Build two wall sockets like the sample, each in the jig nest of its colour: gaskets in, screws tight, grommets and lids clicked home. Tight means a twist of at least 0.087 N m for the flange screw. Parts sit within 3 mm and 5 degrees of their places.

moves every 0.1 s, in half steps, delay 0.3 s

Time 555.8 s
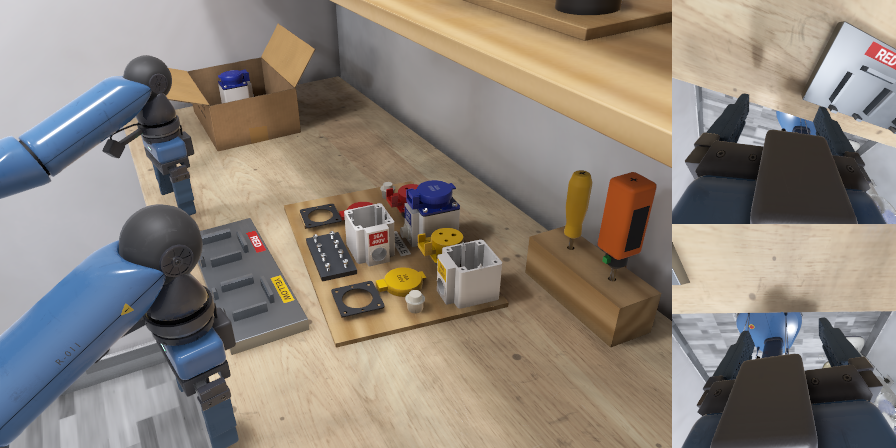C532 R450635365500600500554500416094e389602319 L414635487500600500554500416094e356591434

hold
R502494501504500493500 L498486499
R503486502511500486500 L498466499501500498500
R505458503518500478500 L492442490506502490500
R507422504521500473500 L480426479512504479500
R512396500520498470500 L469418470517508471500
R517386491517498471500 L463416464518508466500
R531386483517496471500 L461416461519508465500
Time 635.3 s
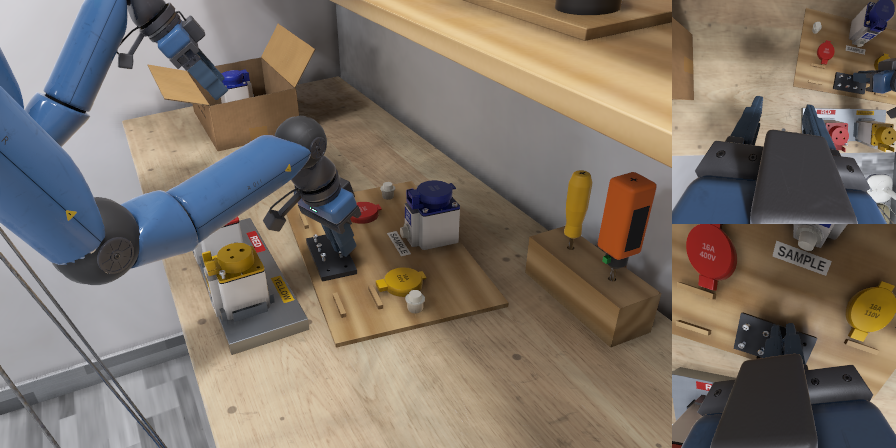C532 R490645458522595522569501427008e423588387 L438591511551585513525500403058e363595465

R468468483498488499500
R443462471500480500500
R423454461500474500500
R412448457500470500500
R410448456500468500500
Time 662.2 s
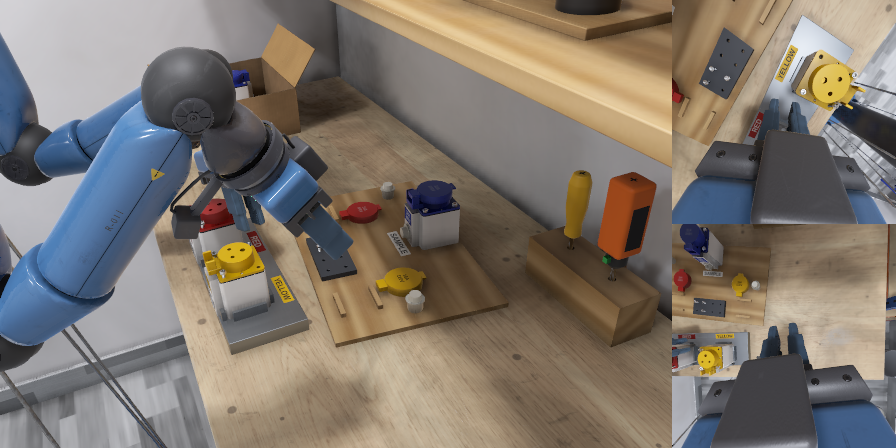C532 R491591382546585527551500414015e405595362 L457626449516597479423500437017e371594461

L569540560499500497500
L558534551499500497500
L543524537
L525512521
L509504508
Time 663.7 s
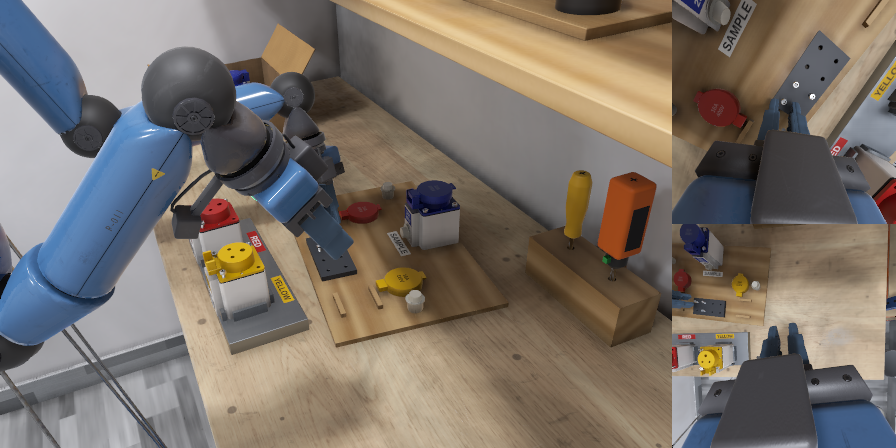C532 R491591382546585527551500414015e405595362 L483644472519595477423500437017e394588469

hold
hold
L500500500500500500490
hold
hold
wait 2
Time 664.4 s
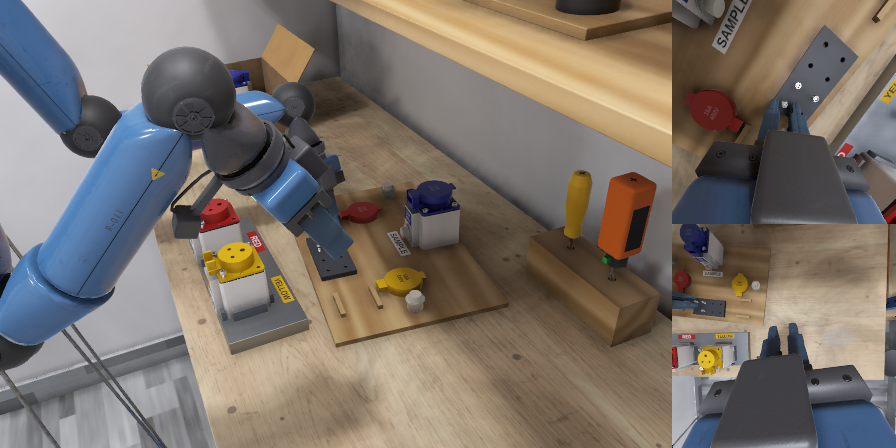C532 R491591382546585527551500414015e405595362 L483647472519595477423500436017e394588469

hold
L500492500
L500480500
L497468501
L494456499
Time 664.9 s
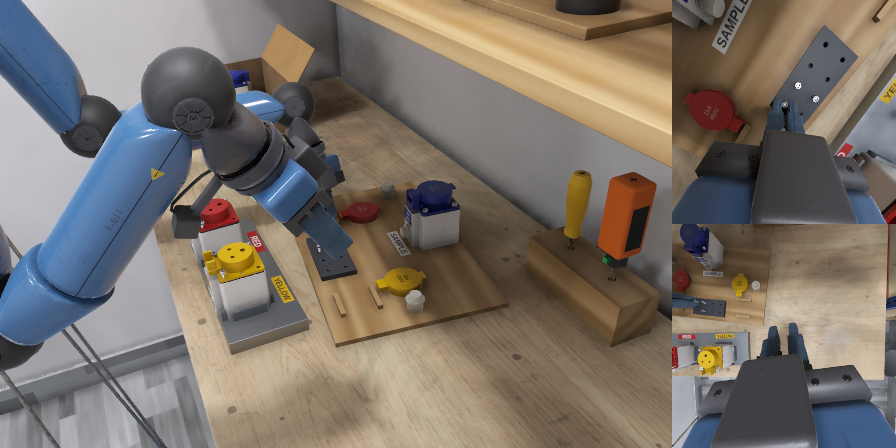C532 R490591382546585527551500414015e405595362 L483647472519595477423500436008e394588469

L476446497
L446440496
L420444497
L403452496
L396458495
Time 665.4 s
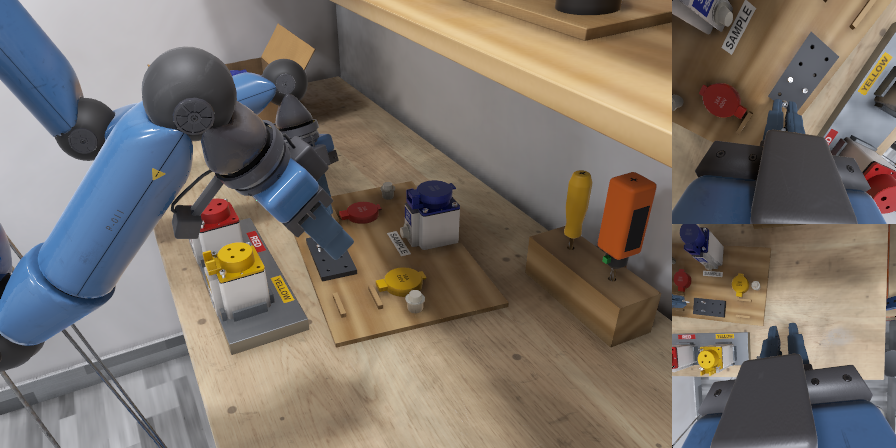C532 R491591382546585527551500414015e405595362 L479636472519595477423500436008e392589468

L395458494
L396458495498500499500
L396460495499500495500
L401462495501502494500
L405466495501502494500
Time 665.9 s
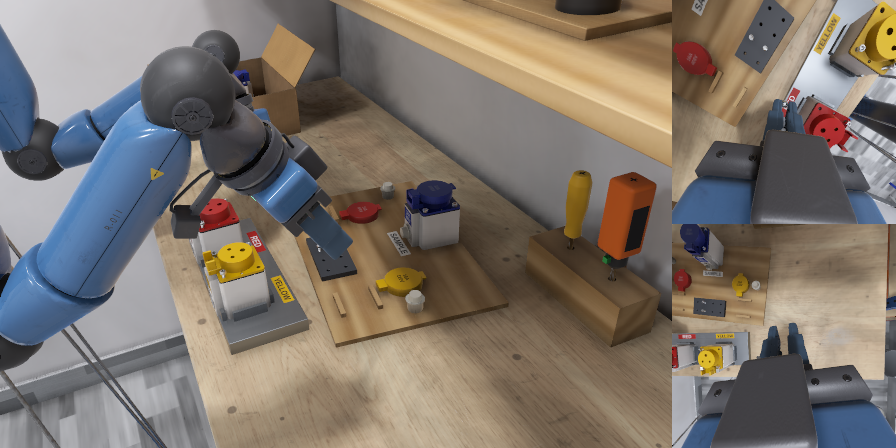C532 R490591382546585527551500414015e405595362 L453622470520595477423501436008e372594465

L423486496
L446516496499500502500
L472530497499500506500
L489530498498500511500
L497520501499500509500
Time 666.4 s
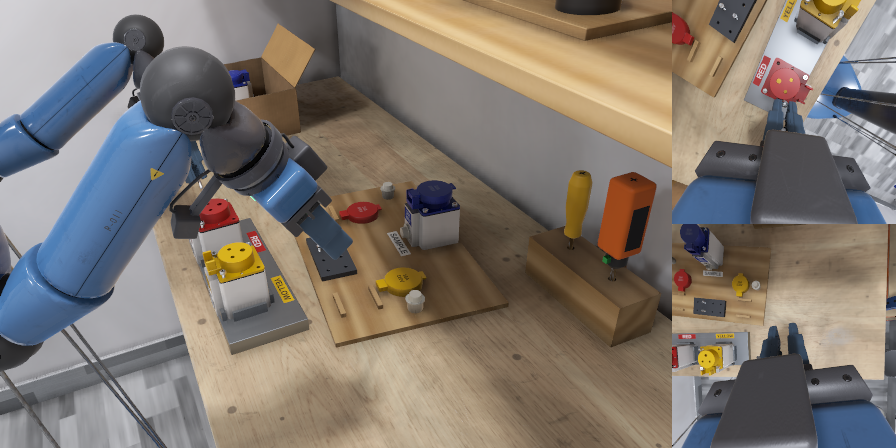C532 R490591382546585527551500414015e405595362 L429615469525594478423505437008e349594458

hold
L500500500
hold
hold
hold
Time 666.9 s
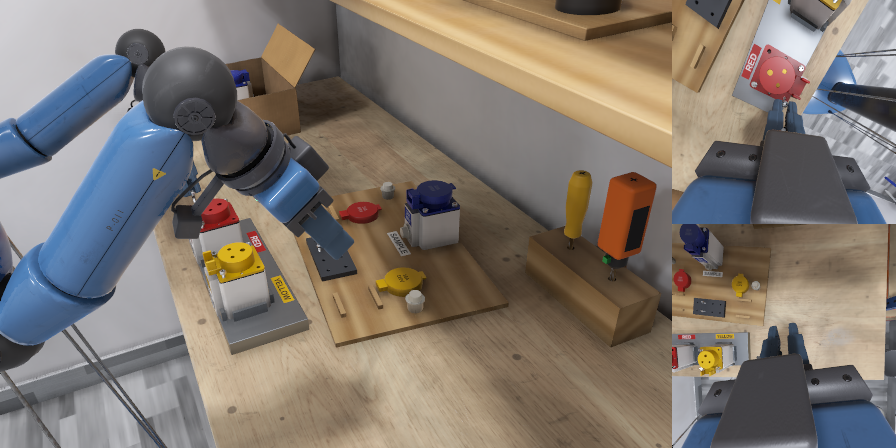C532 R491591382546585527551500414015e405595362 L427621469519595477423500436008e346594456

L500502500
L500506500
L497508501
L497510501
L497510501
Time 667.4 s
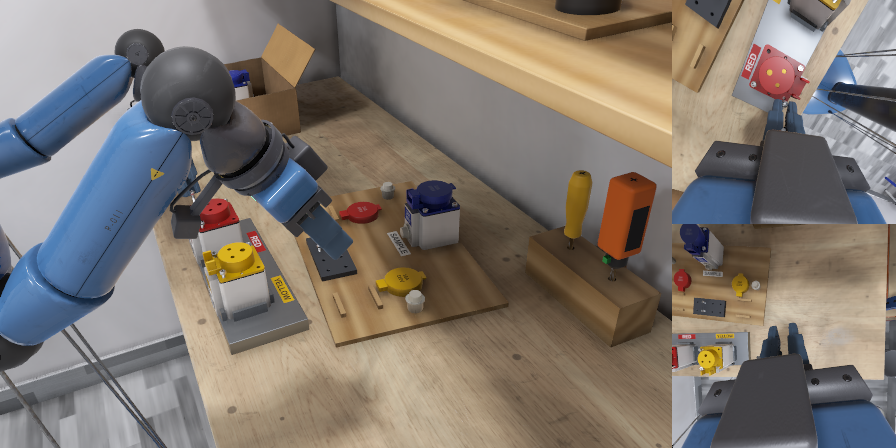C532 R490591382546585527551500414015e405595362 L427621469519595477423500436008e346594456

L497510501
L497510501
L498510499
L501508498
L504506498
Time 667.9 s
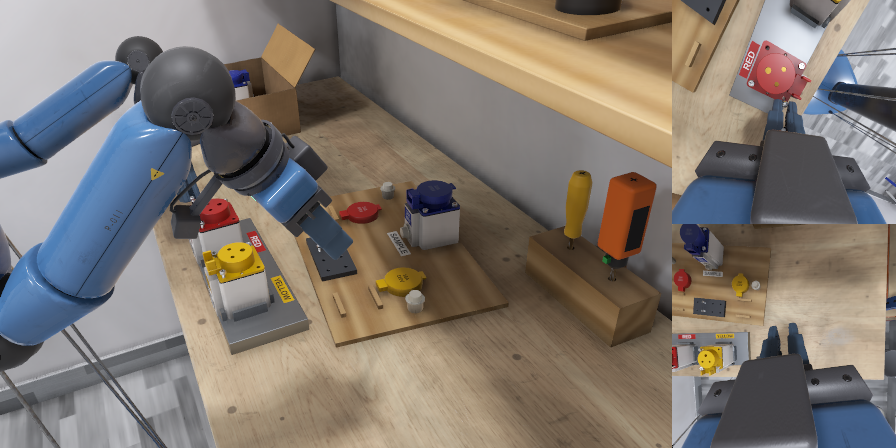C532 R490591382546585527551500414015e405595362 L426624469519595477423500436008e344594456

L504504498
L501504498
L500506500
L500510500
L500510500
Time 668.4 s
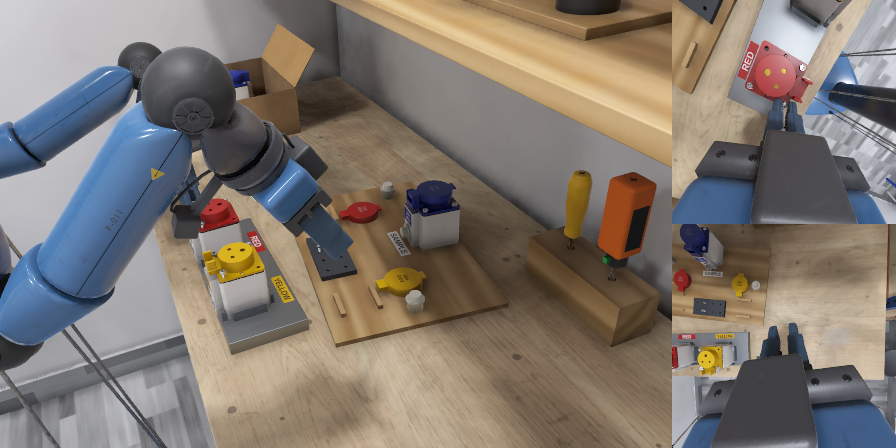C532 R490591382546585527551500414015e405595362 L427626469519595477423500436008e344594456

L500508500
hold
hold
hold
hold
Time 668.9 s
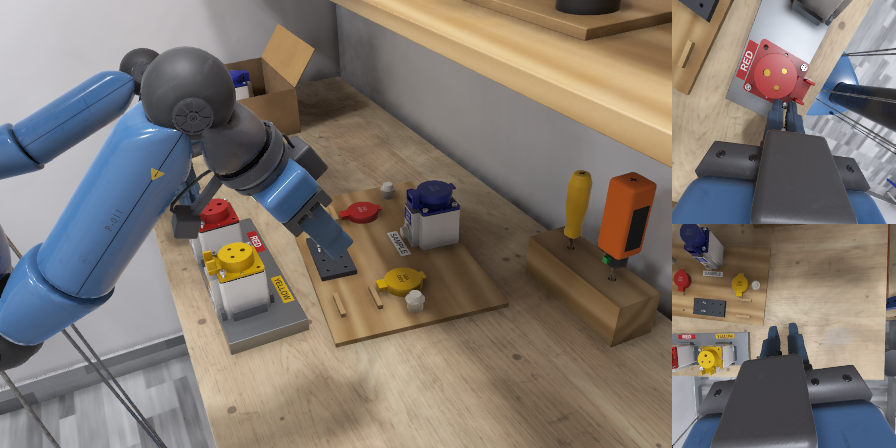C532 R490591382546585527551500414015e405595362 L427628469519595477423500436008e343594455

hold
L498498499
hold
hold
L500498500
hold
L500498500500500500509
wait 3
L500496500
L500478500
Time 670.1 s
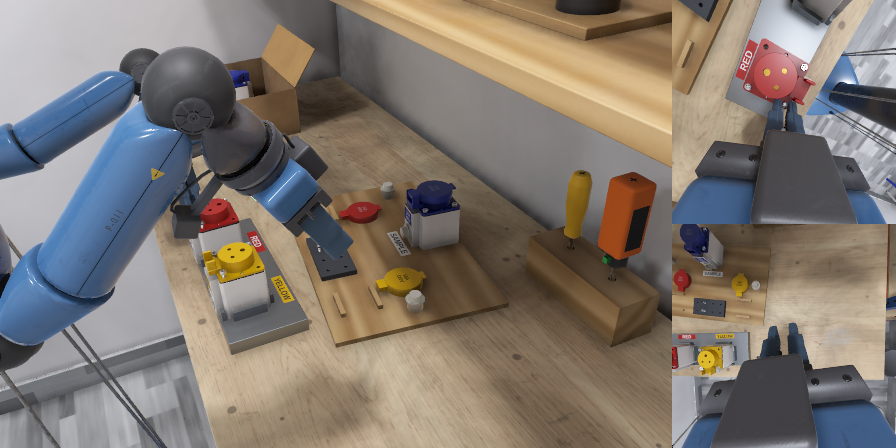C532 R491591382546585527551500414015e405595362 L427628469519595477423500436008e343594455

L503456499
L524442498500494500500
L550442494500488500500
L578476490499484502500
L598514488497480501500
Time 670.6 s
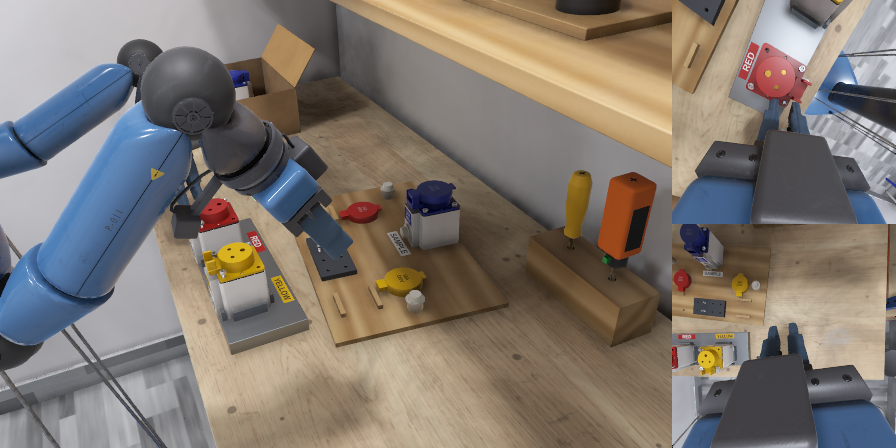C532 R490591382546585527551500414015e405595362 L427623469519595477423500436017e345594456

L604532489498476499500
L604536489501476498500
L602538488501476498500
L600540487499478497500
L602540488499478497500
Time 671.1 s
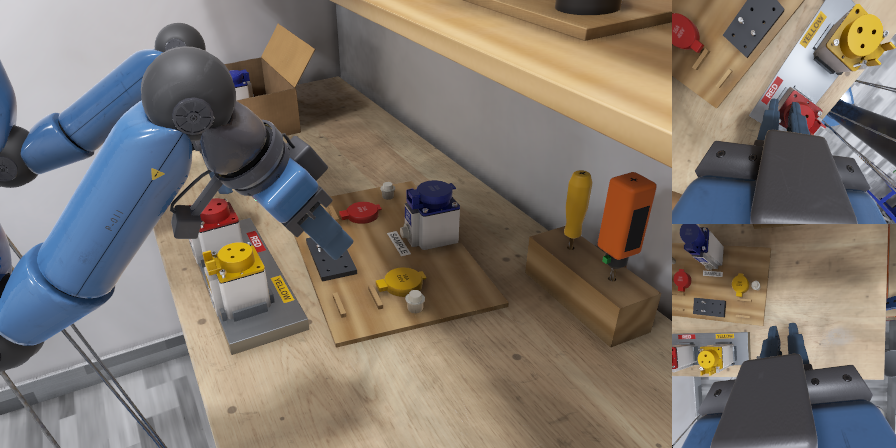C532 R491591382546585527551500414015e405595362 L448620466522595480435499424017e363595462

L601538490500476500500
L594538490500478500500
L584536491499482497500
L554536495499488497500
L524534498501494498500
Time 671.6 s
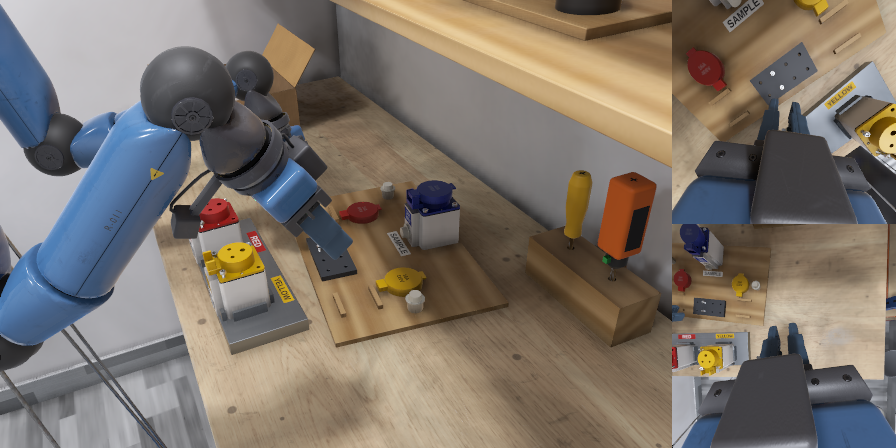C532 R490591382546585527551500414015e405595362 L476630463526595485452499412017e383592464

L504522500
hold
hold
hold
hold
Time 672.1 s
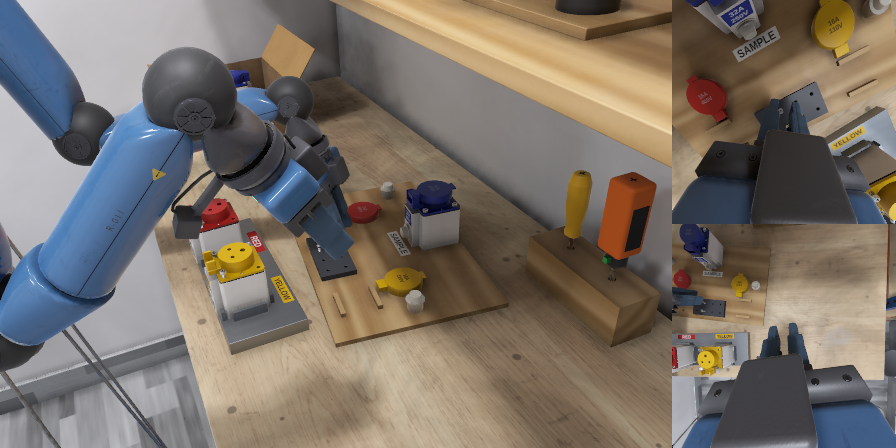C532 R491591382546585527551500414015e405595362 L489639462528595488461500408017e393589464

hold
L502512501
L501526503
L501530503498498499500
L500524500
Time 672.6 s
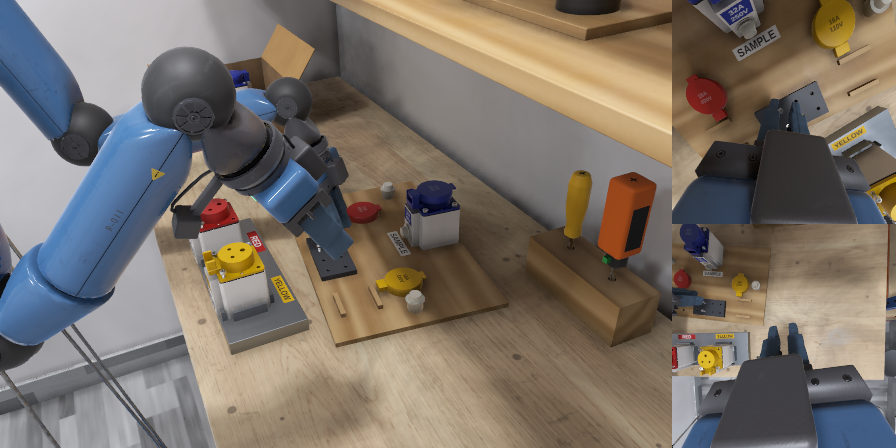C532 R491591382546585527551500414015e405595362 L489639462528595488461500408017e393589464

L500514500500500500500
hold
hold
hold
L498498499500500500490
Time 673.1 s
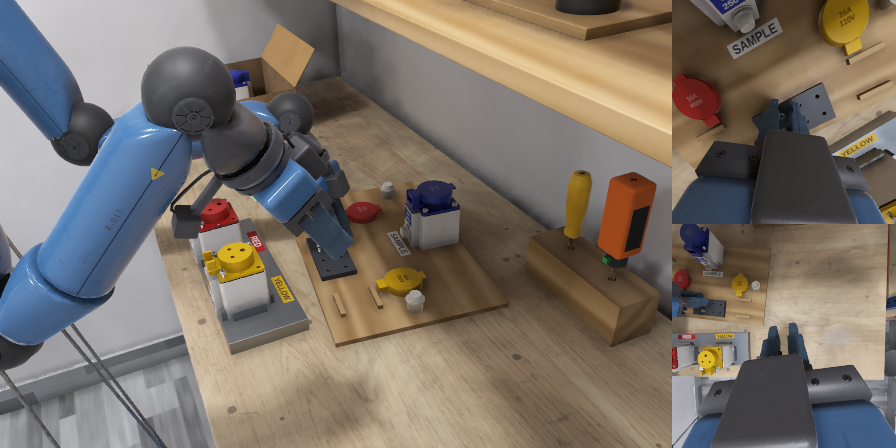C532 R491591382546585527551500414015e405595362 L489645462529595488462500408017e393589464

hold
L500500500
hold
hold
hold
L499494502500500500497
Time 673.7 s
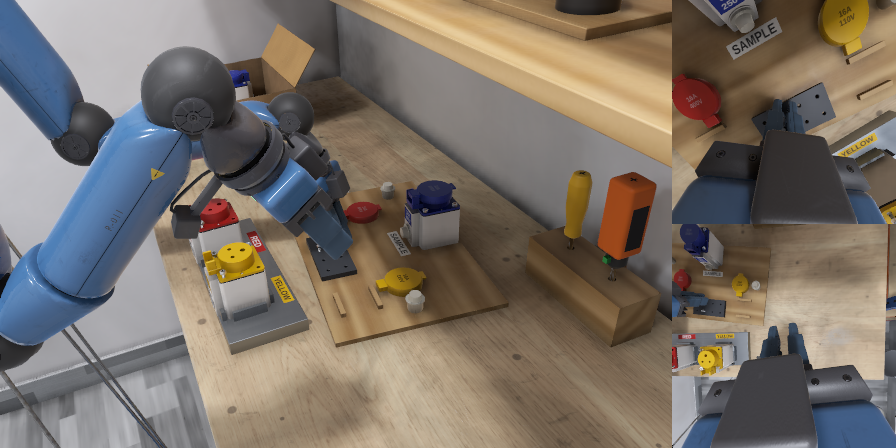C532 R490591382546585527551500414015e405595362 L489645462529595488462500408008e393589464

L499482502
L495472492
L488470481
L473470463
L459466443
L448462430
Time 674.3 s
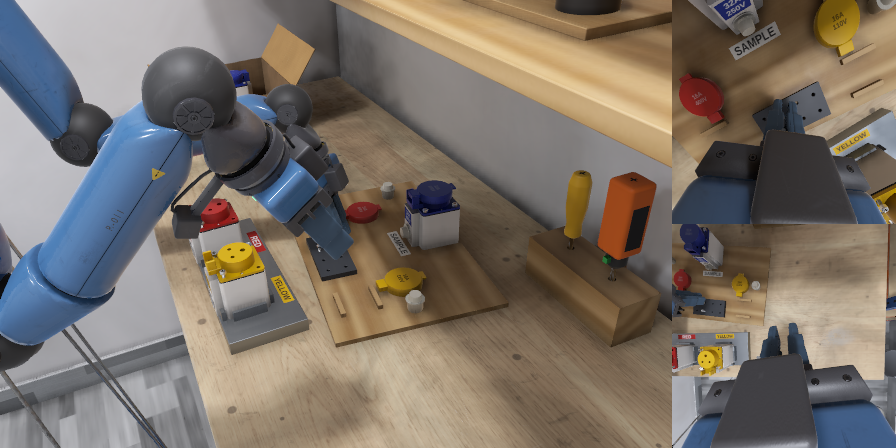C532 R491591382546585527551500414015e405595362 L488641461529595488462500408008e392589464

L444458423
L444458423
L444458423
L446460426
L451464429
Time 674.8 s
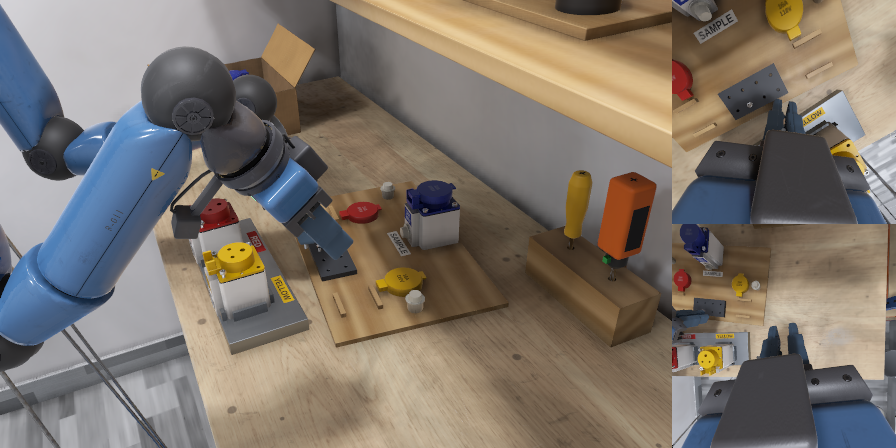C532 R490591382546585527551500414015e405595362 L476631444529595488462500408008e382592459

L461474444
L473488463
L484496479
hold
hold
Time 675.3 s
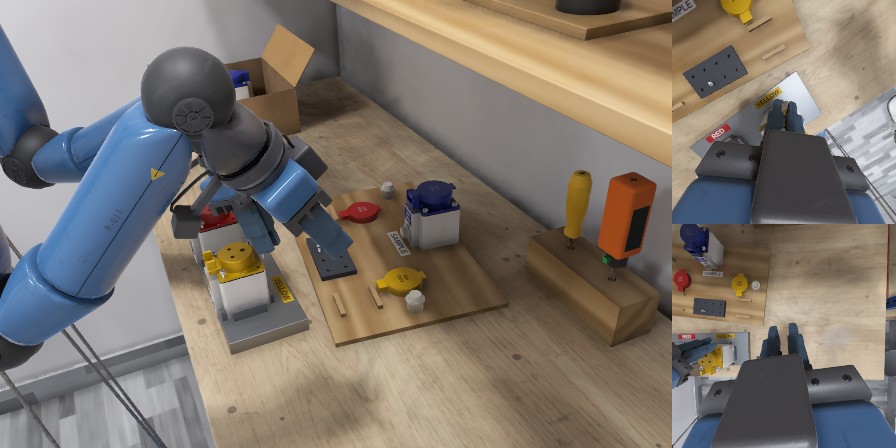C532 R490591382546585527551500414015e405595362 L463622426529595488462500408008e375594456

hold
hold
L500502500
L498504499
L496508500
L498510499
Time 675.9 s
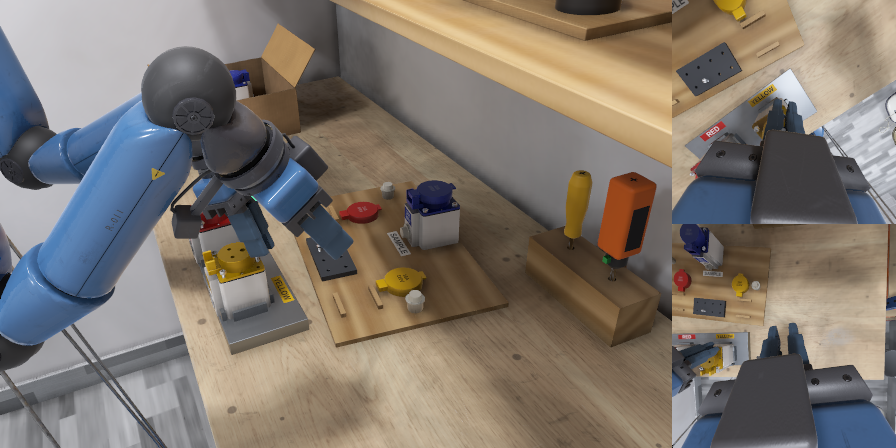C532 R491591382546585527551500414015e405595362 L462622425529595488462500408008e374594456

L500508500500498500500
L503504499
L503504499
L503504499
L500508500
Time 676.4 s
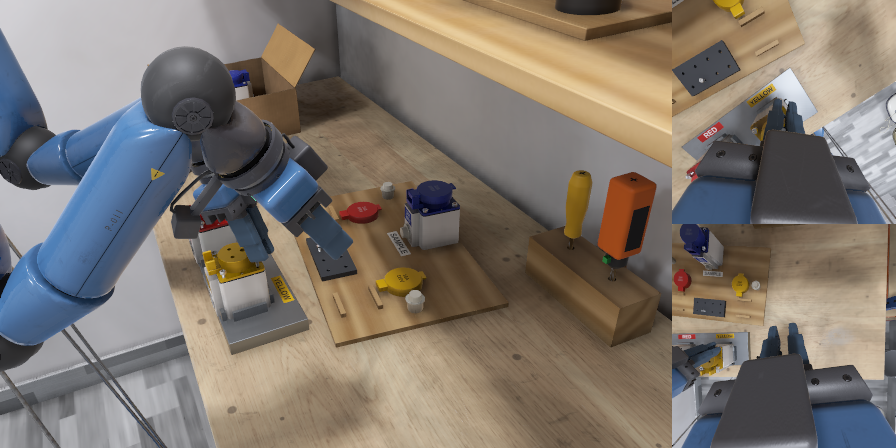C532 R490591382546585527551500414015e405595362 L462624424529595488462500407008e373594456

L500510500
L499510502
L500500500
hold
hold
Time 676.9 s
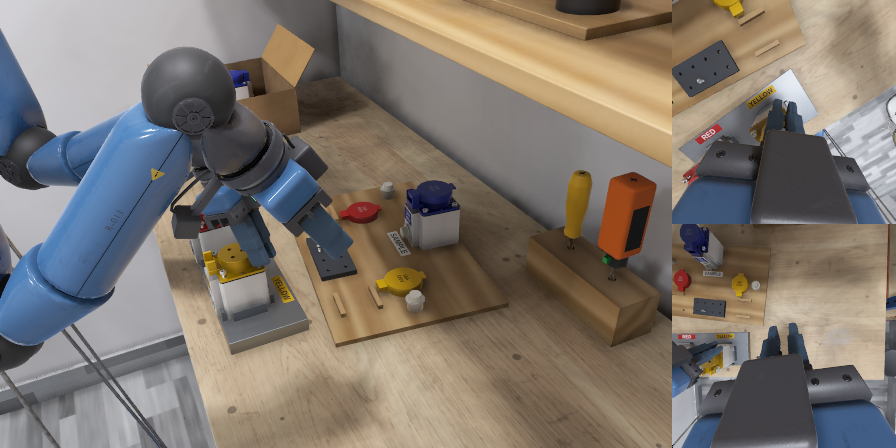C532 R490591382546585527551500414015e405595362 L462625424529595488462500407008e373594456

hold
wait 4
L501502503
hold
L499502502
L497502501
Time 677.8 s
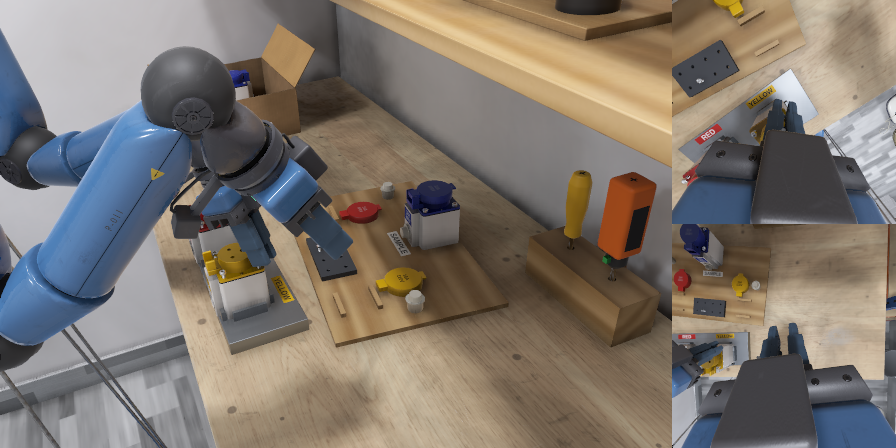C532 R490591382546585527551500414015e405595362 L462625424529595488462500407008e373594456

hold
L498500499
L499500497
hold
L503500499
